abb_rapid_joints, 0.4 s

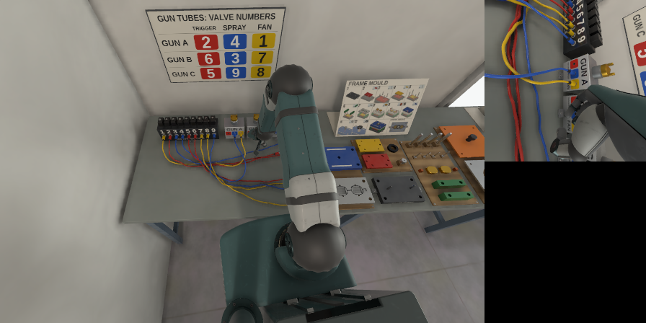R joints 3 61 102 -16 -45, 614 -38 82, 6 -43 -90, 82 53 -20, 12, tips 17 28 106, 17 66 108, 6 43 74. Torso joints 832. Base. Head -10 59. Camera 7 161 948, 51 -9 -86, -17 -98 0
MoveAbsJ [2.6,61.4,101.5,-16.1,-45.3], vmax, fine, tool0;
g_MoveTo 11.9;
Set_thumb [17.3,27.7,106.4];
Set_index [17.3,66.1,107.9];
Set_middle [6.4,43.1,74.2];
Set_torso [832.2];
Set_base [0.0,0.0,0.0];
Set_head [-10.0,59.0];

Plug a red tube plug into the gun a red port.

MoveAbsJ [11.9,64.7,105.4,-29.7,-31.3], vmax, fine, tool0;
g_MoveTo 12.0;
Set_thumb [17.3,27.8,106.4];
Set_index [17.3,65.9,107.9];
Set_middle [6.4,43.1,74.3];
Set_base [-0.1,0.0,0.0];
